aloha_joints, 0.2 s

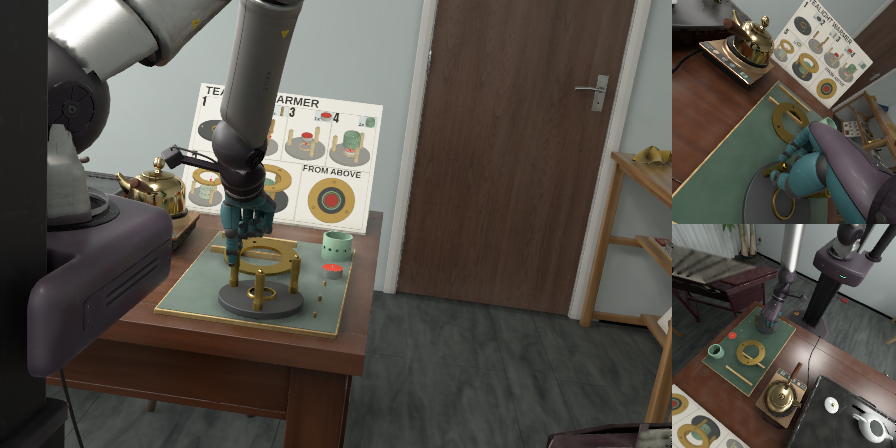R joints 36 51 28 113 13 -16 -44, 545 -53 859, 2 0 -100, 99 11 2, 6, tips 17 31 125, 16 59 126, 7 45 69, -9 42 62, -22 40 56. Torso joints 737. Camera -585 -377 1271, 95 14 -28, 18 -98 11
[0.629, 0.897, 0.491, 1.972, 0.218, -0.280, -0.768, 0.07, 0.017, 0.031, 0.125, 0.016, 0.059, 0.126, 0.007, 0.045, 0.069, -0.009, 0.042, 0.062, -0.022, 0.040, 0.056, 0.737]

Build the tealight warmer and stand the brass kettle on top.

[0.628, 0.897, 0.491, 1.972, 0.219, -0.280, -0.768, 0.10, 0.012, 0.029, 0.124, 0.020, 0.062, 0.125, 0.007, 0.045, 0.068, -0.009, 0.042, 0.062, -0.021, 0.040, 0.055, 0.737]
